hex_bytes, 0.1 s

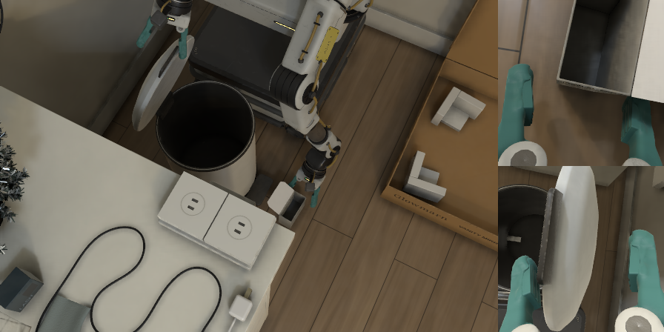R -201 939 619, -35 82 -45, -94 -33 12, 72. L 115 1501 474, -32 80 -51, -84 0 54, 72. Camera 1546, -2 93 35, 100 2 0

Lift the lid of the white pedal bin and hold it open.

8008008008008008000008287FB844800800800000
